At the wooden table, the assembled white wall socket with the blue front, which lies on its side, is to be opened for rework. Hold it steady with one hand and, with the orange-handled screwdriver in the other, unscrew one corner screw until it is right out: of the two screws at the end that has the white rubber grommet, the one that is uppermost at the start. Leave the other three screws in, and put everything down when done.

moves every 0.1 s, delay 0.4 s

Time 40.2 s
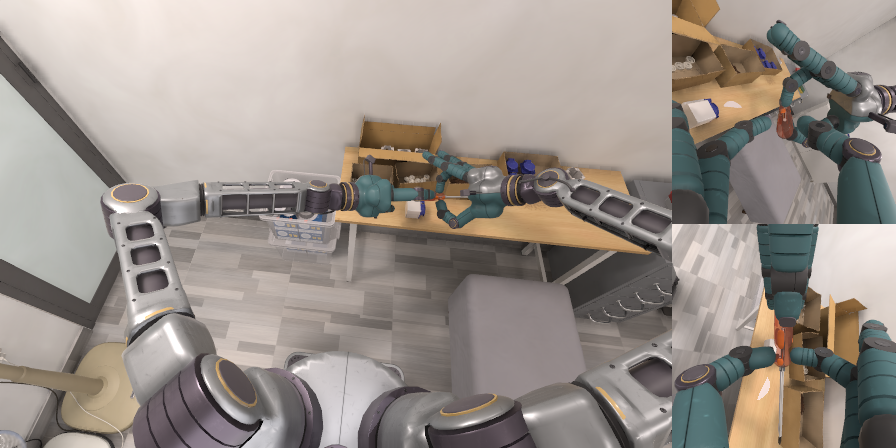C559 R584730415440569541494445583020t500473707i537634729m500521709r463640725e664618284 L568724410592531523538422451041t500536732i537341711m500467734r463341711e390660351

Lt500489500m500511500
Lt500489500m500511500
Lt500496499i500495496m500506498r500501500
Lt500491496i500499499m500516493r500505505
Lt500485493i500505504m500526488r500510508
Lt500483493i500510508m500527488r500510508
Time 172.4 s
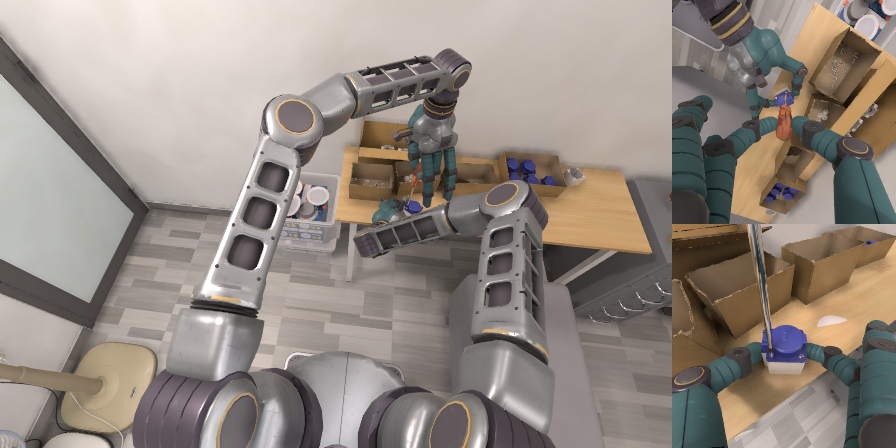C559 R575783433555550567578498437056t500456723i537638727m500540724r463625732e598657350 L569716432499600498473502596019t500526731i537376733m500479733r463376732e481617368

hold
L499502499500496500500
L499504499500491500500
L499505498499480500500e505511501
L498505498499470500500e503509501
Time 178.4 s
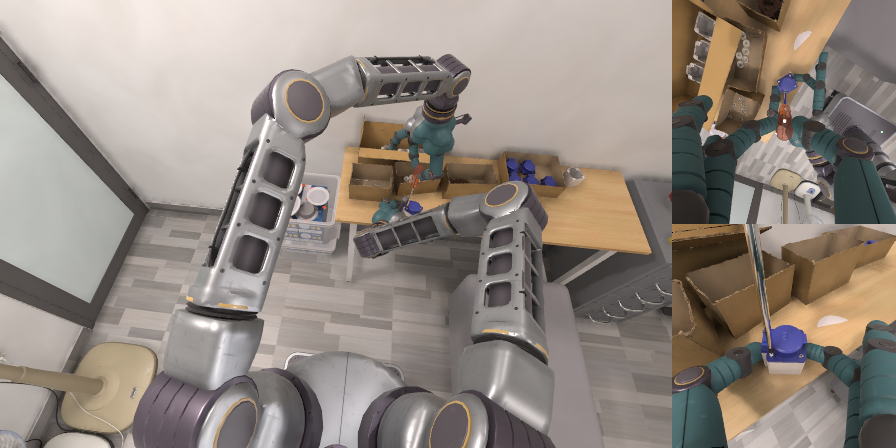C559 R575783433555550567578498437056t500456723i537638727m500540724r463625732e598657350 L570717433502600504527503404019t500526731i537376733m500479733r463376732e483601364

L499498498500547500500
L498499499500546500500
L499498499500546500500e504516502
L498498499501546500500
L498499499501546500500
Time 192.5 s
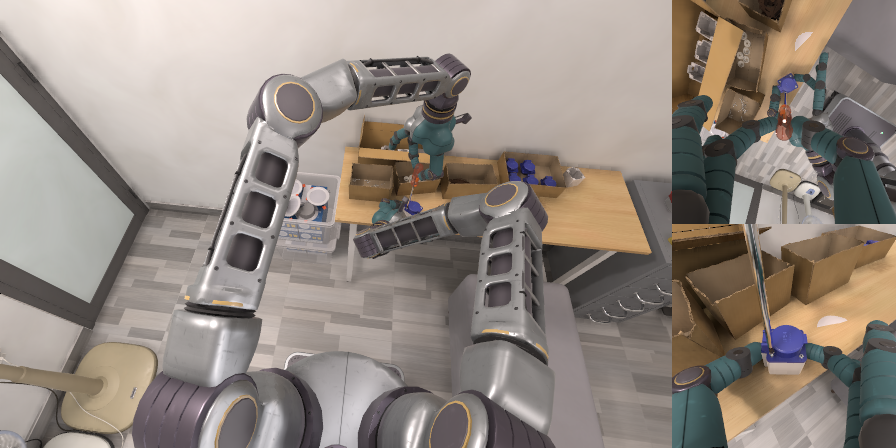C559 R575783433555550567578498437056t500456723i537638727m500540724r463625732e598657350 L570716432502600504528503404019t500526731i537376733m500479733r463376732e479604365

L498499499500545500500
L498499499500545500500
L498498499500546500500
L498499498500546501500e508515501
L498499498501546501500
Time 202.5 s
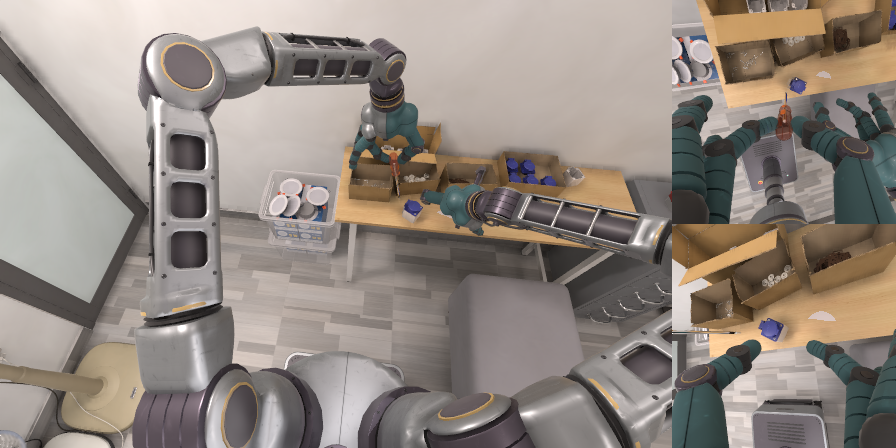C559 R591745415483581556594530485075t500447732i537664707m500550734r463660710e660615291 L546703431523597509595480475019t500526731i537376733m500479733r463376732e443584360

R501483495512472488500 L499502468504501480500
R501483495512472488500 L501504470504501480500
R502483495511471488500 L503507473505501480500
R502483496511471488500 L510512478505501480500
R502483497511472488500 L517517484504500480500
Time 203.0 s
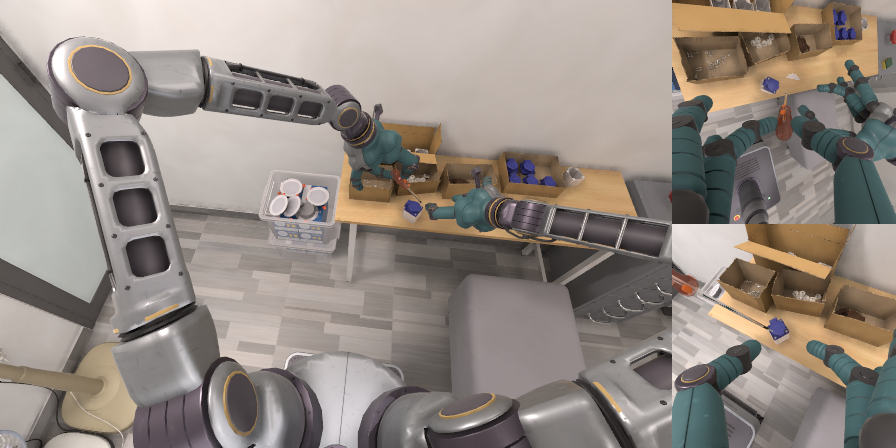C559 R592737413468572562590503543075t500447732i537664707m500550734r463660710e660603284 L547705416553583518583453470019t500526731i537376733m500479733r463376732e417581352

R502484496512472488500 L522520492503500483500e501542520
R501483497512472488500 L524520499502500487500e506545522
R501484497511474489500 L523518503502499490500e509545521
R500484498509476490500 L520516504502499491500e509542518
R499487498508480492500 L517515504501499493500
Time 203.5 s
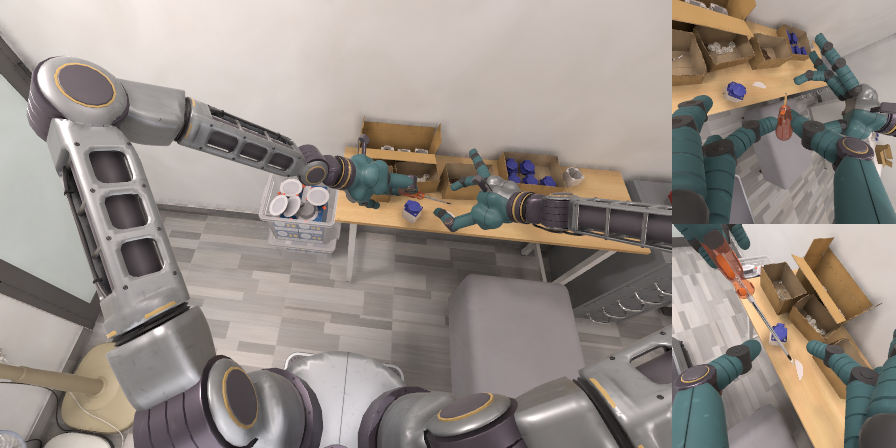C559 R593728410451567555551470581075t500447732i537664707m500550734r463660710e656592284 L554711405579557524562430463019t500526731i537376733m500479733r463376732e407587351

R499489499507484493500 L515513504501499494500
R499492499504491496500 L513510504501499495500
R499495500501497499500 L510508503501499495500
R498498499500500500500 L506505502501499497500
hold
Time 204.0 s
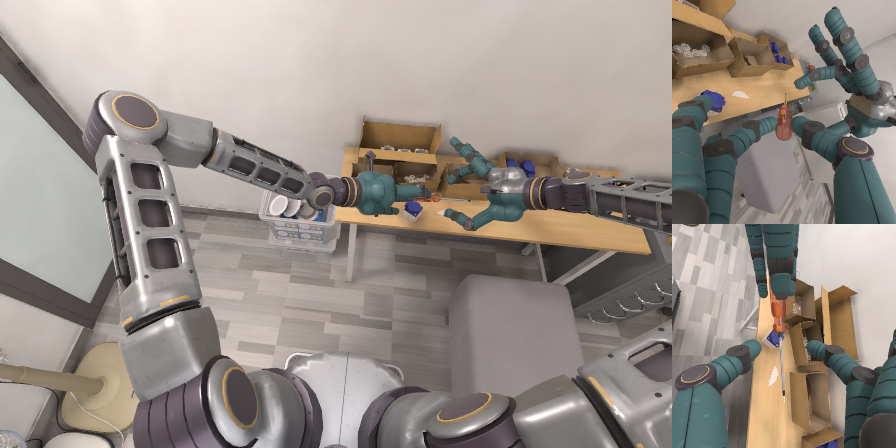C559 R593722408441568543503448585075t500447732i537664707m500550734r463660710e654589286 L566720407587541526549422461019t500526731i537376733m500479733r463376732e410608360

hold
hold
hold
hold
R498498500
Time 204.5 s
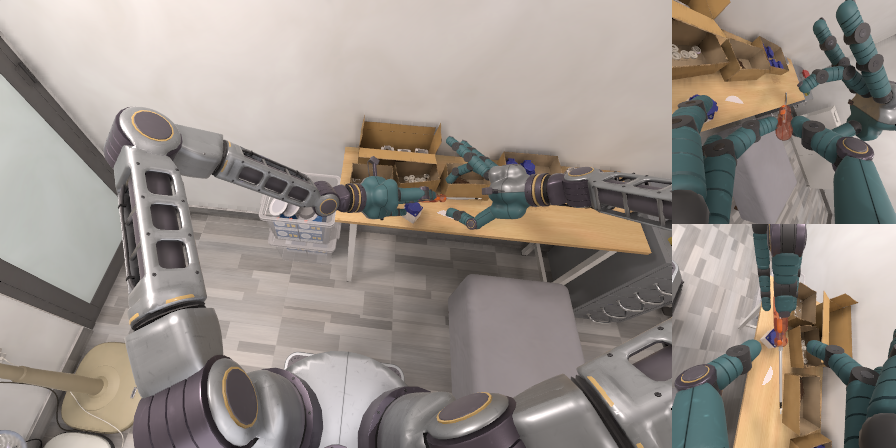C559 R593720408440568542497446584075t500447732i537664707m500550734r463660710e654588286 L571723408589536527544420460019t500526731i537376733m500479733r463376732e411619363

R497498500
hold
R498498499
hold
hold
R495502500t500504494m500496496r500504496
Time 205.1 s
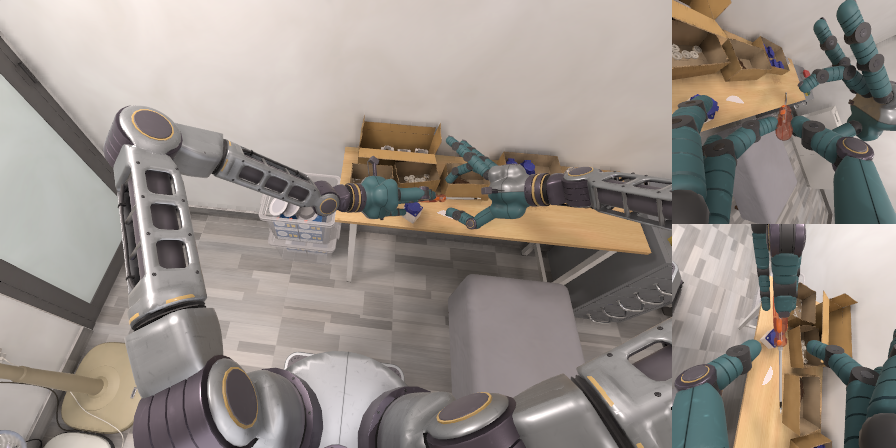C559 R593720408440568542497446584075t500447732i537664707m500550734r463660710e653588286 L570723409589536527545420460019t500526731i537376733m500479733r463376732e412619363

R490506501t500509485m500491485
R487509502t500512479m500487477
R487509502500500500500t500511481m500489481
R487509503t500509490m500498497
R488509504500500500500t500501502i500498502m500498503r500503497
R489509505t500494507i500500499m500500498r500505495
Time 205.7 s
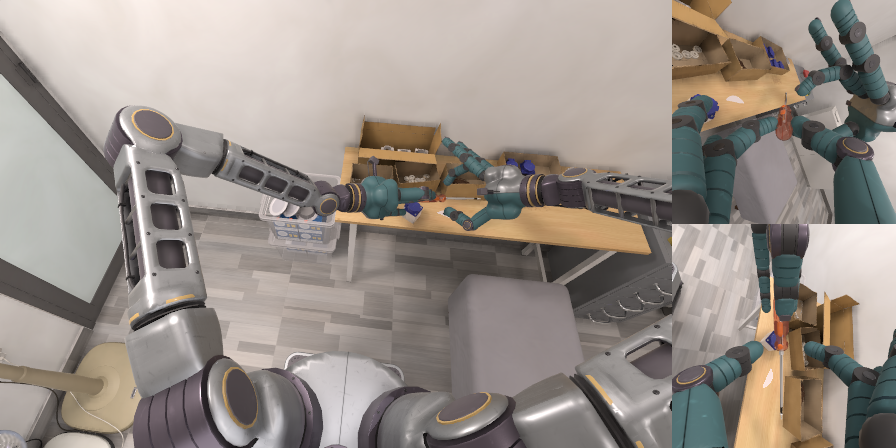C559 R590723409440568542497446584061t500454724i537664707m500543725r463660711e654589288 L570723409589536527545420460019t500526731i537376733m500479733r463376732e412619363

R491507505t500496501m500498495r500505495
R492505503t500501496i500501499m500499495
R494503502t500505494m500498499
R497501501t500505496m500497499
hold
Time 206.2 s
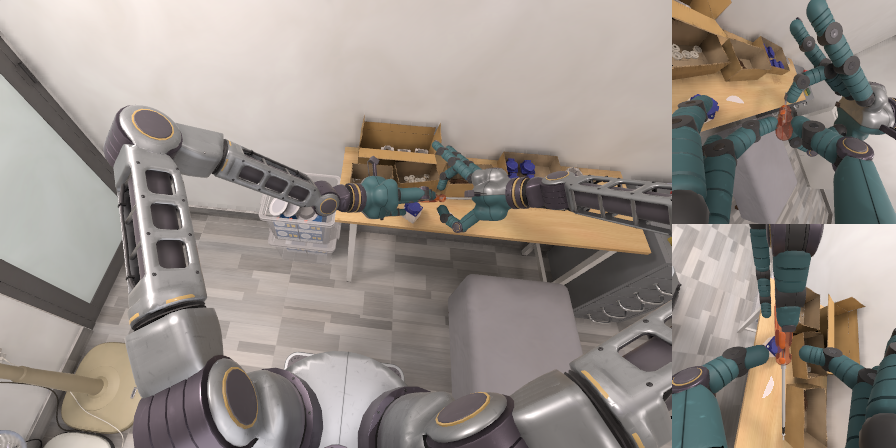C559 R584729411439568541497446584046t500460714i537662709m500535713r463658712e653595292 L570723409589536527545420460019t500526731i537376733m500479733r463376732e412619363

R499498499
Rt500501500m500499500
Rt500502500i500502498m500498500
Rt500507500m500492500
Rt500511500m500488500
Rt500511500m500488500
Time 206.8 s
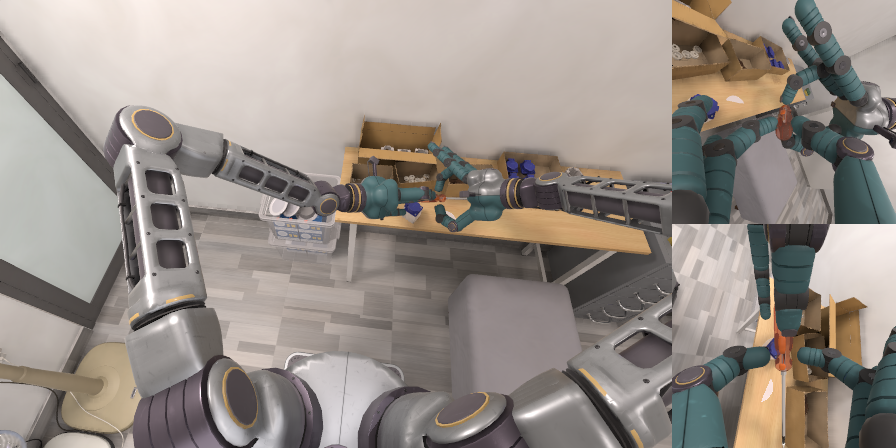C559 R583731413439568541497446584039t500465708i537662708m500532710r463658712e653597295 L570723409589536527545420460019t500526731i537376733m500479733r463376732e412619363

Rt500509500m500495500
Rt500496500m500500499
Rt500499497i500500499m500494496r500504497
Rt500502496i500496504m500487493r500499501
Rt500507495i500491507m500485492r500493505
Ri500490507m500488494r500488509 Lt500483494m500527488
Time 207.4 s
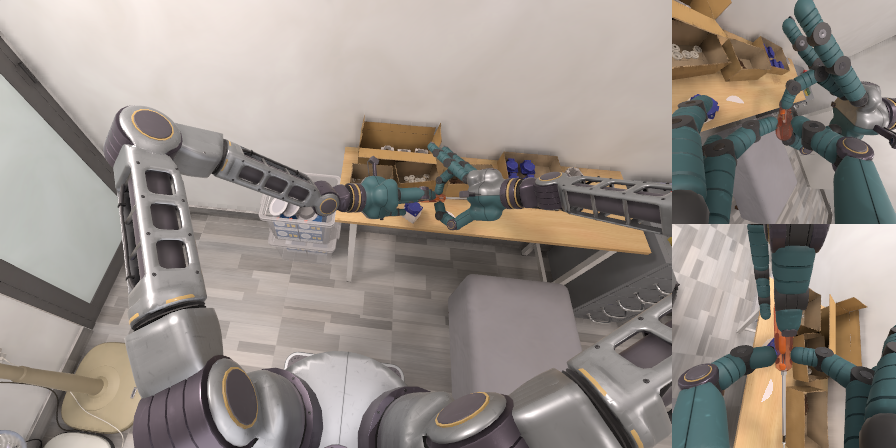C559 R583731413439568541497446584020t500474709i537661709m500522711r463658712e653596295 L570724409589536527545420460019t500526731i537376733m500479733r463376732e412619363

Rt500508497i500490508m500489496r500490508
Rt500508497i500489507m500488495r500489507
Ri500489507m500489496r500489507
Rt500504498i500490506m500493497
Rt500503499i500490506m500495498r500490506
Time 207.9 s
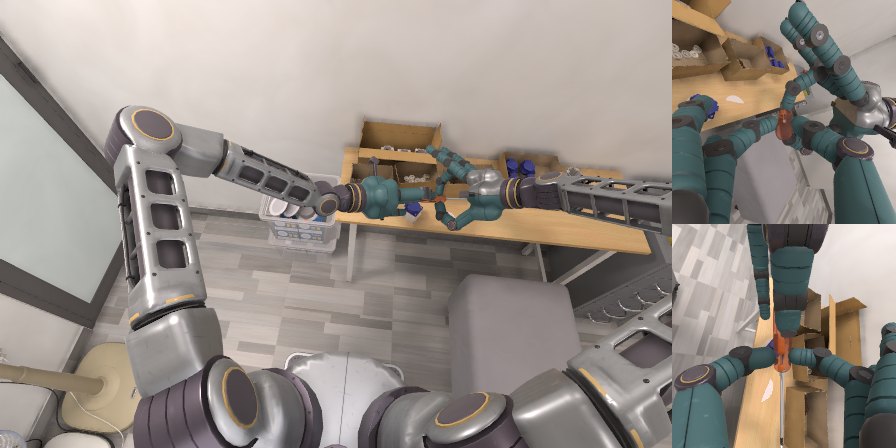C559 R583731413439568541497446584017t500473706i537652717m500519708r463652717e653596295 L571723408589536527545420460019t500526731i537376733m500479733r463376732e412619363

Ri500491505r500491505
hold
Rr500496502
Ri500497501r500496501
hold
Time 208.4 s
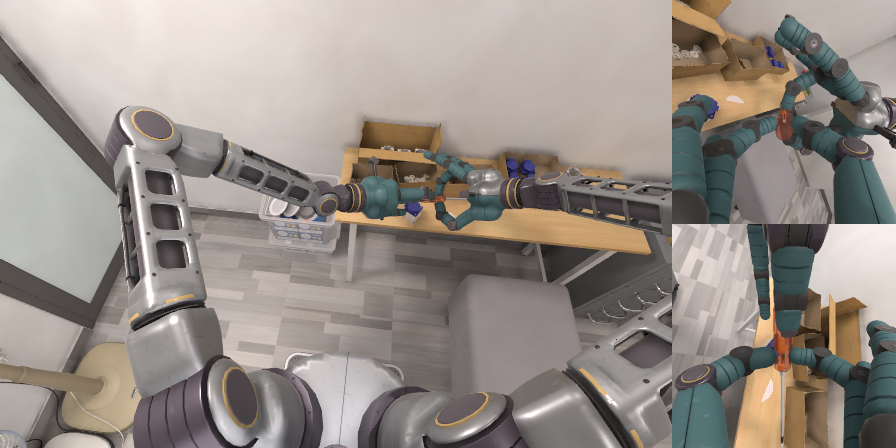C559 R583731413439568541497446584017t500473707i537637727m500519710r463638726e653597295 L571724409589536527545420460019t500526731i537376733m500479733r463376732e412619363

Ri500497501r500496501
Ri500496501r500496502
R500498498
hold
Rt500504498m500493497
Rm500494498
Rm500493497
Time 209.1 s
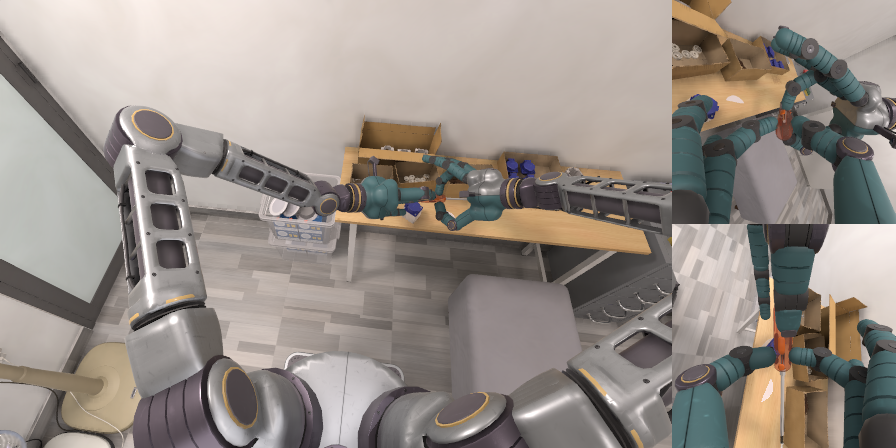C559 R583731413439568541497446584018t500473707i537626732m500519710r463626732e653596295 L571724409589536527545420460019t500526731i537376733m500479733r463376732e412619363

Rt500506497m500490496 Lt500491497m500514495
Rt500507497m500489495 Lt500501500m500501500
Rt500508496m500487494 Lm500499500
Rt500509496m500486493 Lt500502500m500499500
Lt500502500m500499500
Rt500510496m500485493 Lt500503500m500498500
Rt500508496i500499501m500487494r500499500 Lt500509500i500484491m500490500r500483492
Rt500505498i500498501m500491497r500498500 Li500478488m500489500r500478488
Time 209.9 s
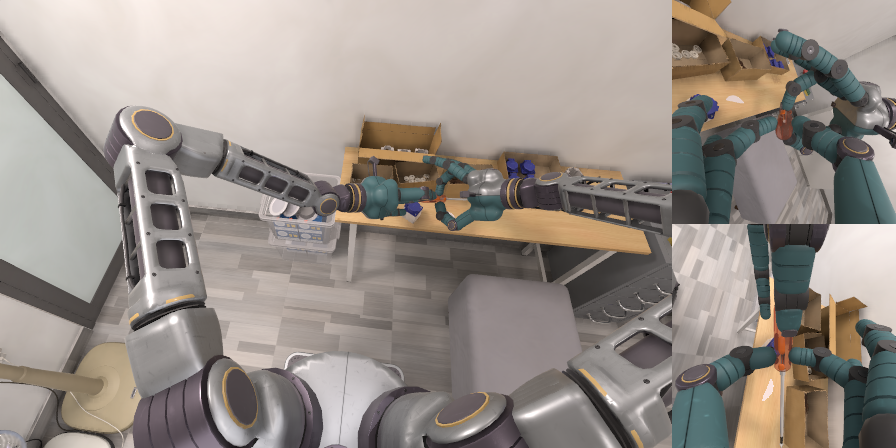C559 R583731412439568541497446584017t500474707i537624732m500519710r463624732e653596294 L571724409589536527545420460022t500527731i537376733m500477734r463376732e412619363

Rt500504498m500493497r500499500 Li500474485m500492500r500478487
Ri500499500 Li500477484r500479486
Ri500501500r500501500 Li500483486r500483487
Li500488490r500486489
Li500493494r500492493
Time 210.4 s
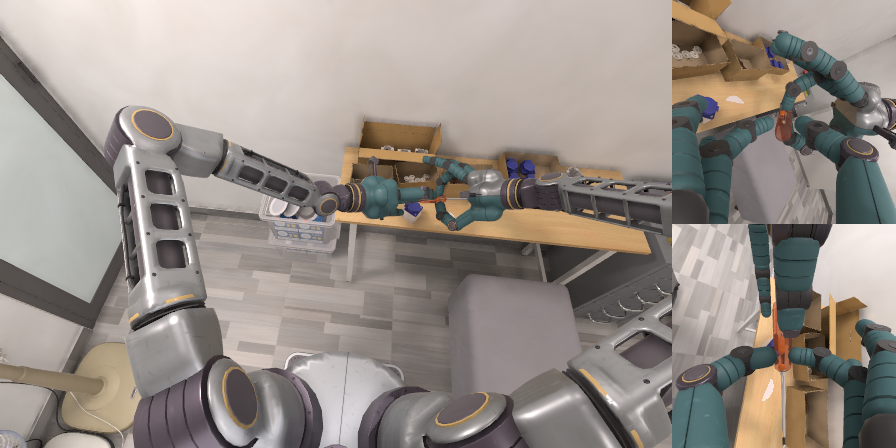C559 R583731412439568541497446584016t500474707i537624732m500519710r463623733e653597294 L570723409589536527545420460037t500534731i537364726m500469734r463363726e412619363

Li500496497r500495496
L495496498
L487493496
L477489493
L471486490e475491487
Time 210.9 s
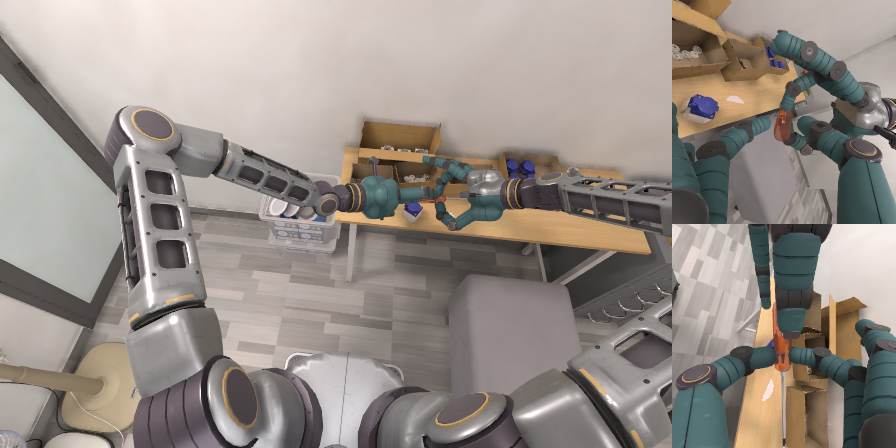C559 R583731412439568541497446584017t500474708i537624733m500519711r463624733e653596294 L570723409589536527545420460043t500537731i537337708m500466734r463339709e412619363

R504500501501497499500 L466482489e470488483
R514504504502491497500 L464476488e467485479
R521507506503484495500m500491496r500501500 L463471488
R522509505504479493500t500506498m500490495 L465467488
R521509503504474492500t500507497m500488494e488519530 L468467489
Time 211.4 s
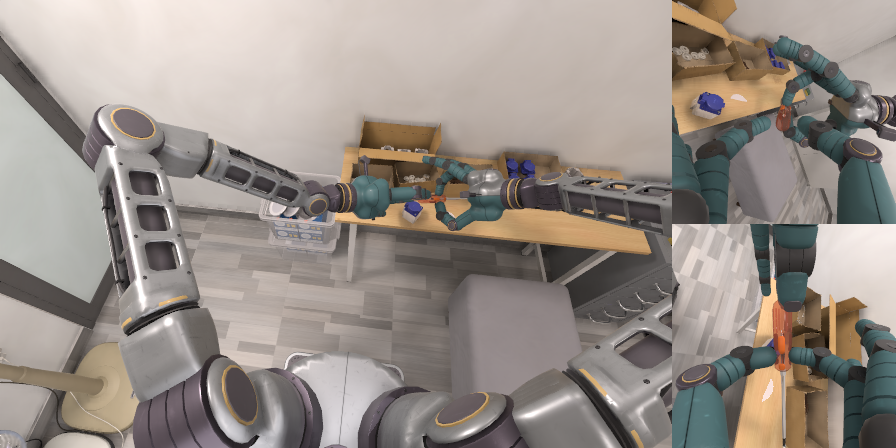C559 R583731412439568541497446584017t500474708i537624733m500519711r463624733e653596294 L562720406589536528545420460043t500537731i537336707m500466734r463336707e405614359

R519509501505470490500m500487493 L472469490
R519510501506468489500t500509496m500486493 L477474492
R519511501506468488500t500510495m500484491 L482479493
R519511501506468488500 L488485495
R517510501506468488500t500510495
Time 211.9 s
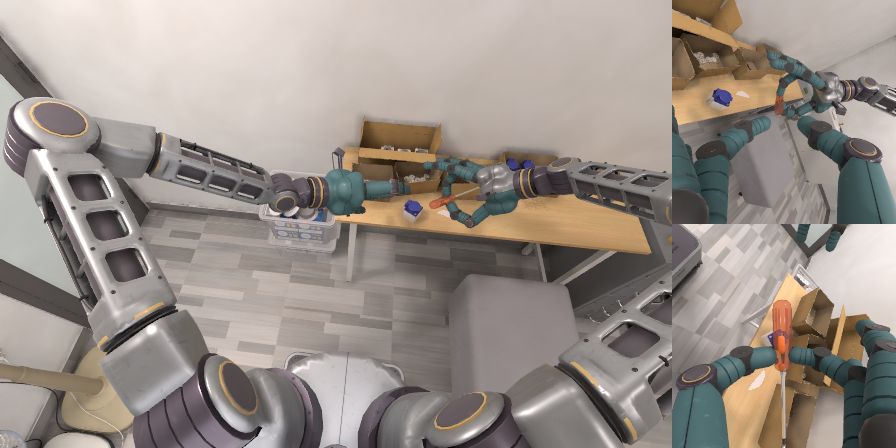C559 R593735414435571525466443574017t500474708i537624733m500519711r463625732e651604303 L543705401588537528546420461043t500537731i537336707m500466734r463336707e388599345

R517510500506467488500
R517511500506467487500
R517510499507467487500
R517509498507467488500
R518509498506467488500
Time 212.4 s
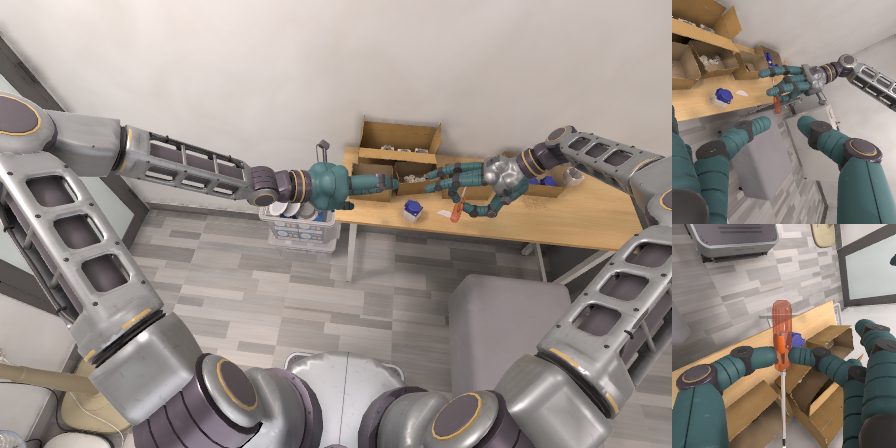C559 R604742414442582496422446531016t500474708i537624733m500518710r463625732e642615320 L535696398589537528545420461043t500537731i537336707m500466734r463336707e383590336

R517511498506467487500
R516511499507467487500
R517509498507467488500
R517509497507467488500 L499498498
R518510496507467489500
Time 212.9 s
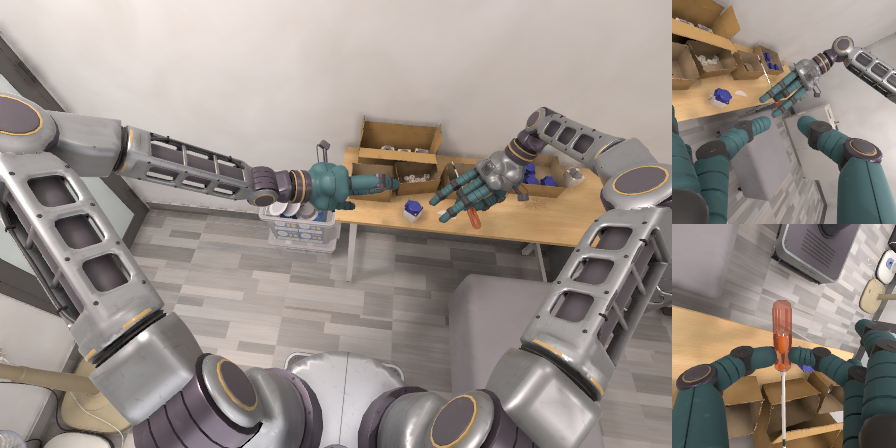C559 R616749413468592479412463470016t500474708i537624733m500518710r463625733e631618331 L535696398589536527545420460043t500537731i537336707m500466734r463336707e383590336

R516517499506468489500
R515530505506469490500
R511541511505474491500
R507547514504483494500e492534514
R503543516504489496500e492538514
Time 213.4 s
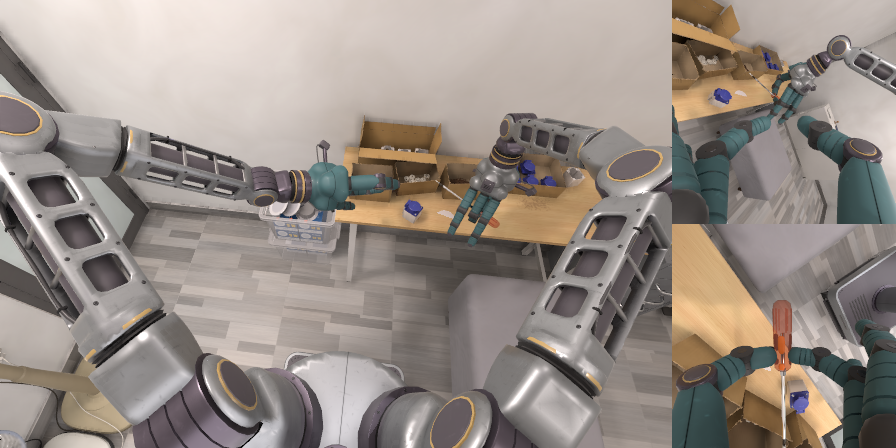C559 R627756412501598482443486419016t500474708i537624733m500518710r463625733e627611332 L535696398589536527544420460043t500537731i537336707m500466734r463336707e384590336

R502536514503493497500
R500523509503496498500
R499509503
Rt500509496m500486493r500499500
Rt500508497i500499500m500487494
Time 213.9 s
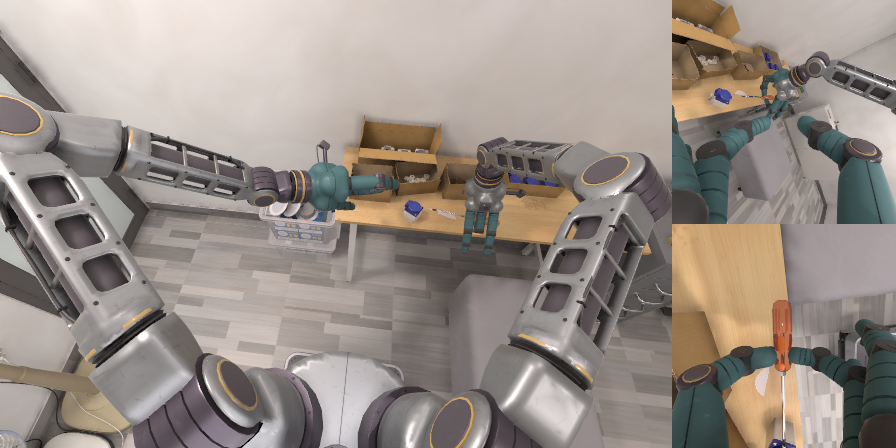C559 R633778419519598493480497402016t500474708i537624733m500518710r463625733e624621337 L535697398589536527545420460043t500537731i537336707m500466734r463336707e383590336

Rt500505498i500498500m500492496r500498500
Ri500499500r500499500
Ri500501500
Rr500501500 L501499499
hold
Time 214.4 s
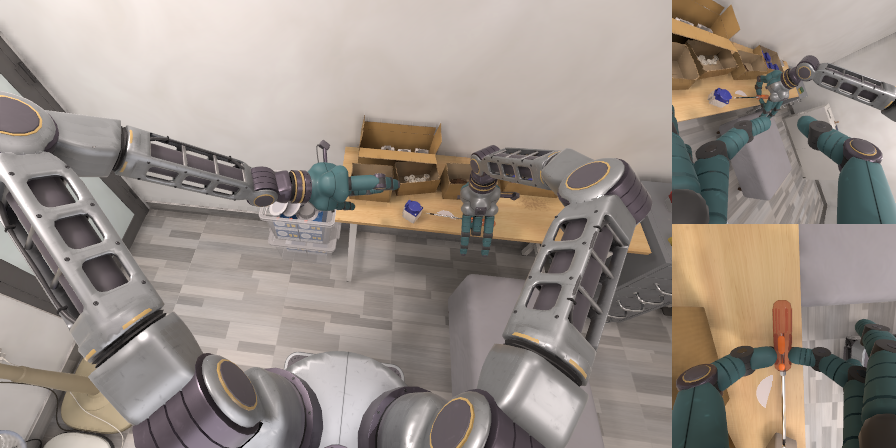C559 R633784422521598496483500401016t500474708i537624733m500518711r463624733e622626339 L535696398589536527545420460043t500537731i537336707m500466734r463336707e384590336

hold
L499498499
hold
hold
R500500499
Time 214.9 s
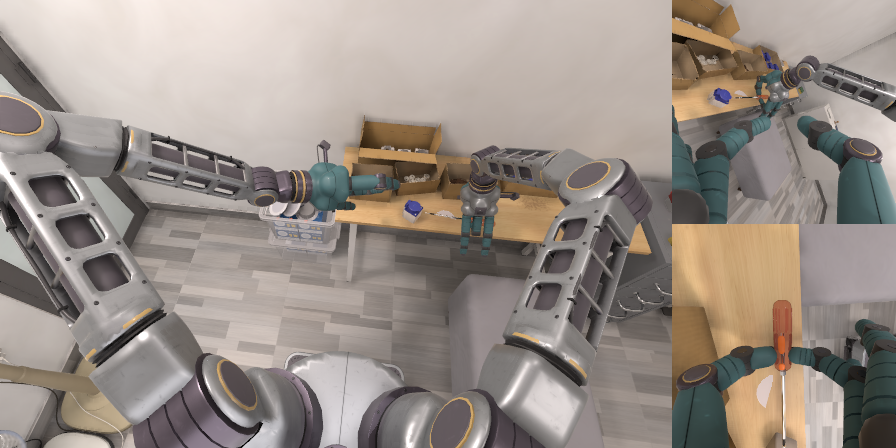C559 R633784421521598497483500401016t500474708i537624733m500519711r463624733e622626339 L535697398589536527544420460043t500537731i537336707m500466734r463336707e384591337

R501502500
R502502499
R502502499
R502501499
R502502499
R502502500
R502502499
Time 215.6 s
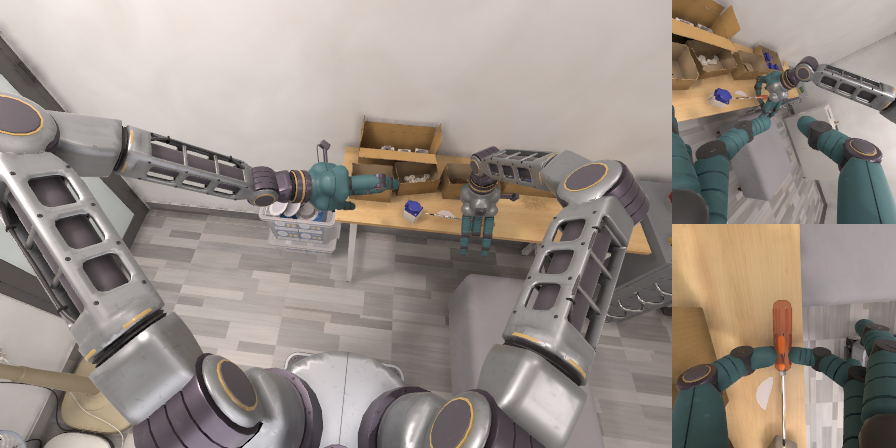C559 R634786421520598496483500401016t500474708i537624733m500519711r463623733e622627339 L535697398589536527545420460043t500537731i537336707m500466734r463336707e384590336

R501502499
R501503499
R501503499
R501503499
R500502499
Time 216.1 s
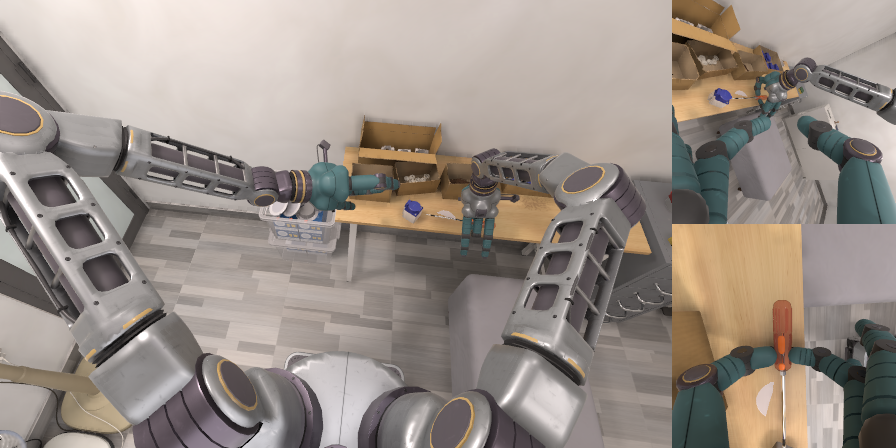C559 R635788422520598496483500401016t500474708i537624733m500519711r463623733e622630339 L535696398589536527545420460043t500537731i537336707m500466734r463336707e384590336

R499502499
R499502499
R500498499i500500499m500490496r500501499
Rm500490496
hold
